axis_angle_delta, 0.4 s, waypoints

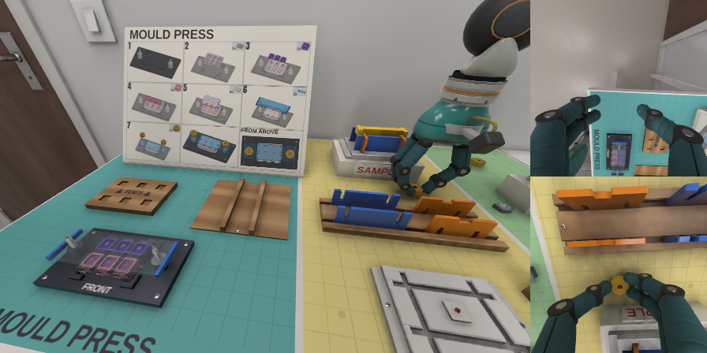R 421 -346 24, 0 0 -100, 33 94 0, 17, tips 0 -18 144, 12 15 145, -12 17 146. L 451 366 139, 0 0 -100, 94 -35 0, 50, tips 0 34 146, 12 -33 146, -12 -32 146. Base. Head -12 34. Camera 195 -18 240, 81 -17 -57, -20 -98 0

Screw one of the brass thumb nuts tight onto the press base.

right position: 0.0 0.2 7.0; gripper: 0.2; thumb: 0.0 0.7 -0.2; index: 0.0 -0.5 -0.1; middle: 0.0 -0.7 -0.2
left position: 0.0 0.0 0.0; gripper: 5.0; thumb: 0.0 0.0 0.0; index: 0.0 0.0 0.0; middle: 0.0 0.0 0.0
base: 0.0 0.0 0.0
